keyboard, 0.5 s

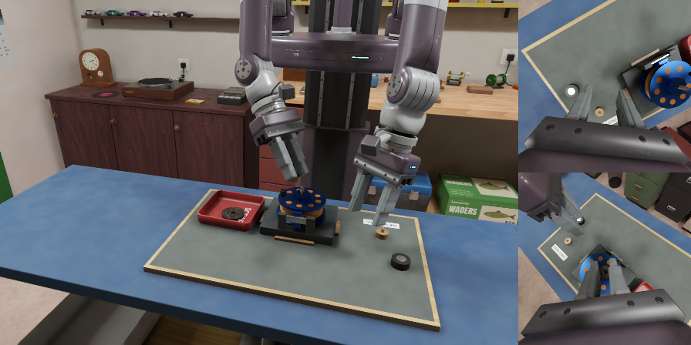R 74 304 658, 37 77 -51, -81 0 -59, 20. L 200 346 579, -22 97 -10, -58 -5 81, 45. Base. Camera 441, 0 42 91, 100 -1 0

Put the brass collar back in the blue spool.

R> d13 f8 w3 q1 x4 L> d51 f39 s38 i6 q7 l10
